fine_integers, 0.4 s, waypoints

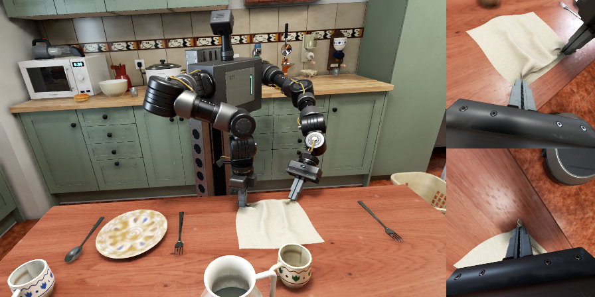R 467 -408 13, 0 0 -100, -34 94 0, 2. L 582 -275 17, 1 -72 -70, -100 -1 -1, 2. Camera 922 -953 535, -64 65 -41, 73 68 -5
46703,-40808,1317,-5431,30904,4,178,58249,-27513,1657,17571,-17538,7550,219

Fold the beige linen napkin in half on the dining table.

47211,-41196,3731,-5433,30956,-30,0,58573,-27761,4312,17610,-17530,7432,627
